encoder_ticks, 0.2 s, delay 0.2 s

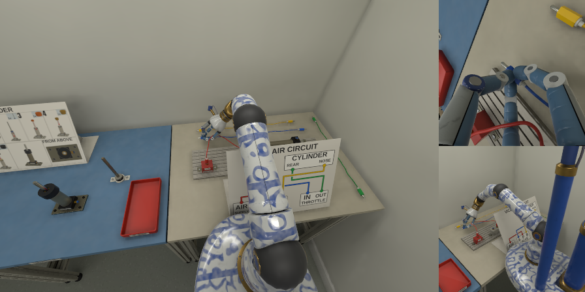R joints -2 63 -12 63 57 73 58, 658 130 61, -1 68 -73, 2 -73 -68, 2, tips 0 -4 144, 11 5 145, -11 4 146. Torso joints 575. Base. Head -8 50. Camera 17 140 735, 64 -9 -77, -14 -99 0
2022,2761,1910,2762,2701,2873,2704,2,0,-4,144,11,5,145,-11,4,146,575,0,0,2048,1957,2616

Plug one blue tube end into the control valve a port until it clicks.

2001,2729,1891,2775,2679,2870,2738,0,0,3,140,-2,-1,138,3,-2,138,575,0,0,2048,1957,2615
